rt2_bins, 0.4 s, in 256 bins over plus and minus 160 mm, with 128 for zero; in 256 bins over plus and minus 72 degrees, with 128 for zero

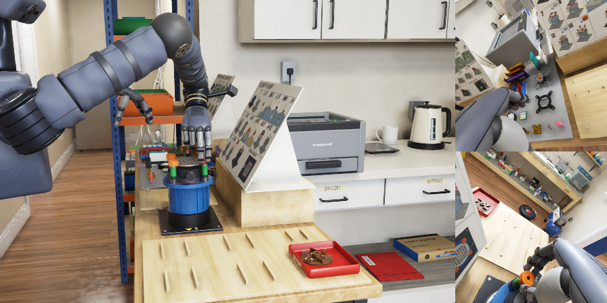R 499 -132 194, -1 -3 -100, -46 -89 3, 18, tips 15 30 124, 24 64 125, 6 62 125, -10 43 56, -22 42 51. L 471 305 240, 0 0 -100, -100 0 0, 96, tips 15 12 123, 21 -106 124, 4 -106 125, -13 -107 122, -28 -104 102. Base. Camera -62 -1149 446, 52 83 -20, 85 -53 -1

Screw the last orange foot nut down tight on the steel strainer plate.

0 128 128 128 128 128 151 196 126 116 131 129 134 129 128 134 130 128 128 128 128 128 128 128 128 128 128 128 128 0 128 128 128 128 128 128 128 128 128 128 128 128 128 128 128 128 128 128
